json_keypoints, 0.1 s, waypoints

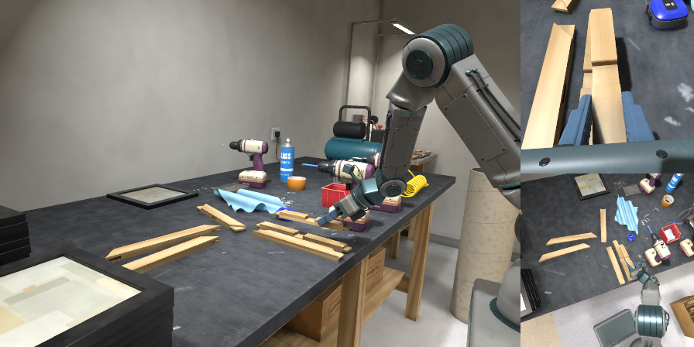R 556 -188 68, 77 -3 -64, -3 -100 1, 29. Base. Camera 201 787 402, 50 -84 -20, -86 -52 3
{"arm": {"points": [463.4, -184.2, 144.7, 556.4, -163.3, 67.8, 555.0, -212.6, 68.5]}, "base": [0.0, 0.0, 0.000]}

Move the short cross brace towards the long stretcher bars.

{"arm": {"points": [480.8, -113.7, 144.0, 573.8, -98.1, 67.3, 572.7, -137.3, 68.0]}}
